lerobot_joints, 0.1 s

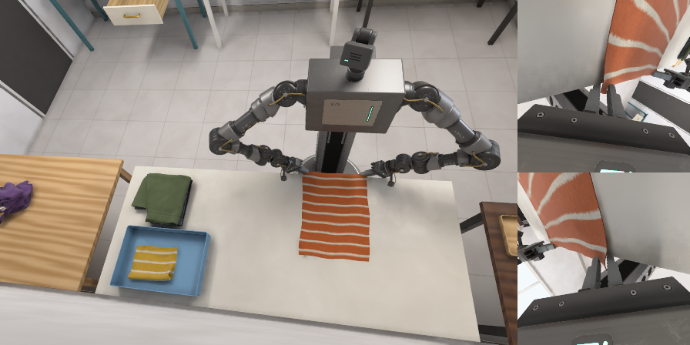R joints 46 58 -122 125 -1 -15 -66, 192 -167 809, -2 71 -70, 1 -70 -71, 13. L joints 39 56 -117 126 1 -19 -67, 186 146 807, 2 -72 -70, 2 -69 72, 13. Torso joints 819. Base. Camera 879 -155 2270, -41 -16 -90, -13 98 -12
{"right_j1.pos": 45.5, "right_j2.pos": 57.9, "right_j3.pos": -122.2, "right_j4.pos": 125.5, "right_j5.pos": -0.9, "right_j6.pos": -15.1, "right_j7.pos": -66.4, "right_grip.pos": 12, "left_j1.pos": 39.4, "left_j2.pos": 56.1, "left_j3.pos": -117.4, "left_j4.pos": 126.1, "left_j5.pos": 0.7, "left_j6.pos": -19.2, "left_j7.pos": -67.4, "left_grip.pos": 12, "t1.pos": 819.4, "forward.pos": 0.0, "left.pos": 0.0, "turn_left.pos": 0.0}

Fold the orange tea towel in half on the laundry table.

{"right_j1.pos": 45.6, "right_j2.pos": 58.1, "right_j3.pos": -122.2, "right_j4.pos": 125.6, "right_j5.pos": -1.0, "right_j6.pos": -15.0, "right_j7.pos": -66.4, "right_grip.pos": 9, "left_j1.pos": 39.9, "left_j2.pos": 56.3, "left_j3.pos": -117.4, "left_j4.pos": 126.3, "left_j5.pos": 0.1, "left_j6.pos": -18.8, "left_j7.pos": -67.3, "left_grip.pos": 9, "t1.pos": 819.4, "forward.pos": -0.1, "left.pos": 0.0, "turn_left.pos": 0.0}
